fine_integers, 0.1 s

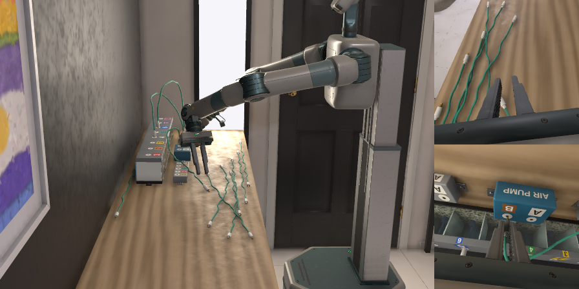R 793 -170 84, 72 0 -70, 0 100 0, 10. L 684 324 97, -19 62 -76, 96 29 0, 22. Base. Camera 647 2375 827, -1 -96 -29, -100 1 1
79254,-17011,8406,-35,23408,50,1029,68411,32397,9700,-15021,-20285,-5523,2229,0,0,0

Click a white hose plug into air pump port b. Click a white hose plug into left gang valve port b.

79213,-17132,7629,-33,23422,50,33,68428,32410,9686,-15020,-20283,-5522,2229,-6,8,2
